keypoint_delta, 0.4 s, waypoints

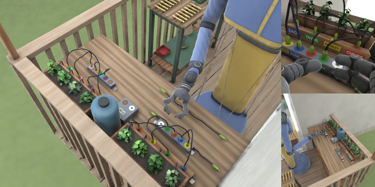R 184 1289 760, -47 32 -82, -88 -17 44, 25, tips 0 -25 159, 15 23 160, -15 23 160. Base. Camera 2195, 0 81 58, 100 0 0

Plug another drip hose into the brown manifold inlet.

R500460512503573544497546529t500499500i500501500m500500500
